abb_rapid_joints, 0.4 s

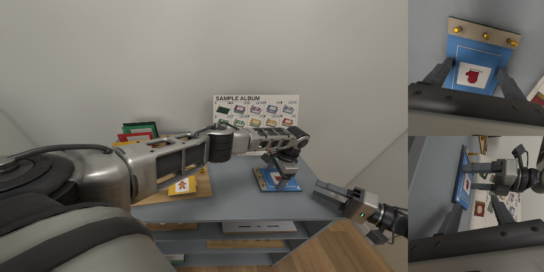R joints 73 25 -124 41 26 67 132, 567 -100 66, 13 97 -21, -17 23 96, 56. L joints 72 -2 -80 36 71 -82 -14, 568 37 23, -1 1 -100, 78 62 0, 87. Torso joints 467. Base. Camera 108 53 504, 63 49 -60, 62 -79 0
T_ROB_R: MoveAbsJ [73.3,25.2,-124.3,41.2,26.0,67.0,132.1], vmax, fine, tool0;
T_ROB_R: g_MoveTo 56.4;
T_ROB_L: MoveAbsJ [71.8,-1.9,-80.2,35.7,70.8,-81.8,-13.9], vmax, fine, tool0;
T_ROB_L: g_MoveTo 87.0;
Set_torso [467.3];
Set_base [0.0,0.0,0.0];

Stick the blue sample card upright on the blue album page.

T_ROB_R: MoveAbsJ [73.4,25.3,-124.3,41.4,26.0,66.9,132.1], vmax, fine, tool0;
T_ROB_L: MoveAbsJ [72.3,-1.1,-79.9,37.5,70.9,-82.8,-13.0], vmax, fine, tool0;
T_ROB_L: g_MoveTo 61.1;
